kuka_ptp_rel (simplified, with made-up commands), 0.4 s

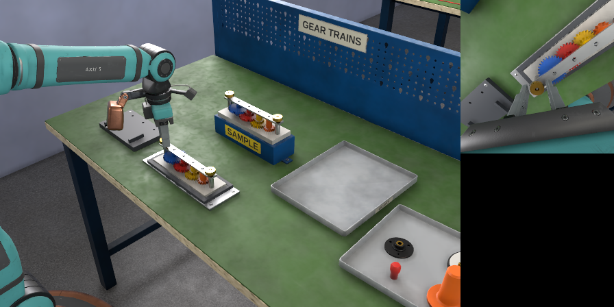R joints 20 -8 116 0 71 -151, 532 -168 81, 1 0 -100, -76 -65 -1, 35. Camera -459 -861 834, 74 37 -56, 42 -91 -5

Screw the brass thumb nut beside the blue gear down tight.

PTP_REL {A1 -0.02, A2 -0.11, A3 0.19, A4 0.00, A5 -0.42, A6 42.59}
GRIP(0.0)
